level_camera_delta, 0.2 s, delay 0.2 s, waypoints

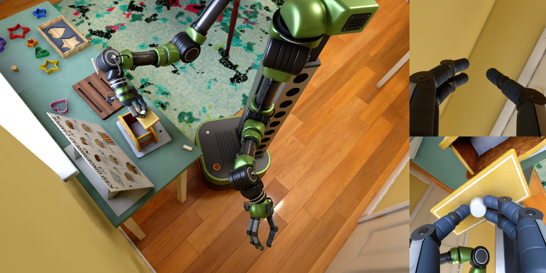R -192 944 615, 44 89 -10, -9 16 98, 18, tips 0 -19 146, 12 16 146, -12 16 147. L 267 958 115, 7 36 -93, 91 36 21, 24, tips 0 21 145, 12 -20 147, -12 -20 147. Base. Camera 1927, 6 88 47, 100 -7 0

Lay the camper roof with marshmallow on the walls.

R480520500506503524496t500503500i500498500m500498500 L500500501499500500499t500500500i500500500m500500500 B500499500
